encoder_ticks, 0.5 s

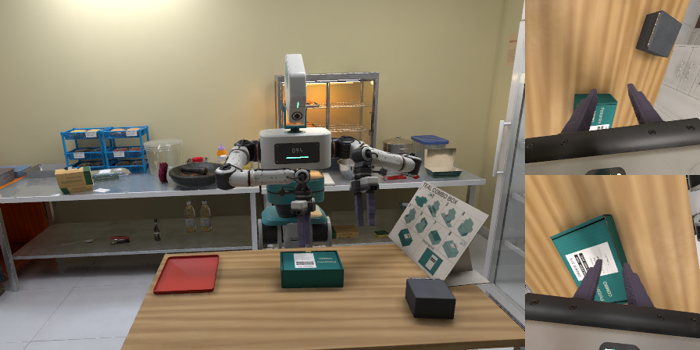R joints 82 16 -87 100 70 -91 24, 463 -12 117, 23 0 -97, -84 51 -19, 41. L joints 75 51 -64 117 67 -94 -13, 506 210 205, 42 -3 -91, 87 29 39, 60. Torso joints 393. Base. Camera 1769 -197 768, -96 2 -27, 3 100 -3
2986,2232,1062,3185,2846,1017,2321,41,2907,2623,1316,3384,2807,981,1902,60,393,0,0,2048

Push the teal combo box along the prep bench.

2945,2203,1087,3263,2767,946,2856,74,2908,2623,1317,3384,2808,980,1902,60,392,0,0,2048
